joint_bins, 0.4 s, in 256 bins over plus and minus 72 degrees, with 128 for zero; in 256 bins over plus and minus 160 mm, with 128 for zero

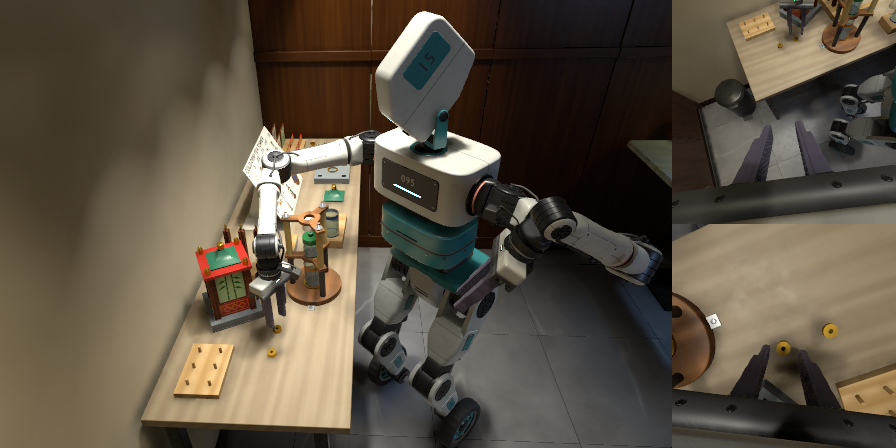R joints 89 26 -107 79 -87 73 -54, 530 -144 61, 1 1 -100, 96 28 1, 44. L joints 111 91 -75 112 -59 97 -28, 361 349 368, 25 -43 -87, -86 -50 0, 36. Torso joints 339. Base. Camera 1027 742 1060, -53 -64 -56, -76 65 -3

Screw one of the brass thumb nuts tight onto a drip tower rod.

121 125 126 122 125 123 126 88 128 128 128 128 128 128 128 72 128 128 128 128
